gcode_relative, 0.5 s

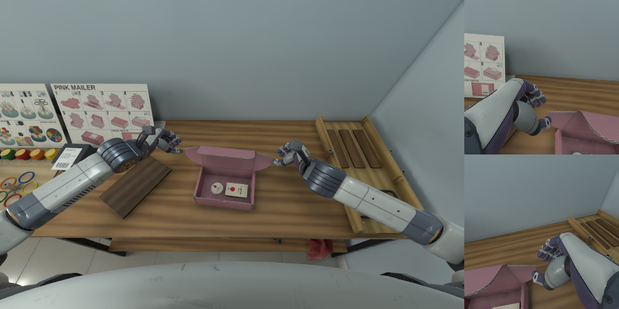R 494 -161 993, 35 54 -76, 84 -54 0, 28, tips 15 25 124, 21 69 125, 4 69 125, -13 69 122, -28 71 109. L 542 195 992, 20 -61 -77, -95 -30 0, 29, tips 15 -25 124, 21 -69 126, 4 -69 125, -13 -69 122, -27 -72 109. Base. Head 0 54. Camera 122 0 1526, 58 0 -81, 0 -100 0

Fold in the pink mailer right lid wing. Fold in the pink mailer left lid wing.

T1 G91 G1 X14.1 Y22.7 Z-31.5 A0.0 B0.0 C0.0 S28.1
T2 G91 G1 X7.7 Y-24.2 Z-30.9 A0.0 B0.0 C0.0 S28.9
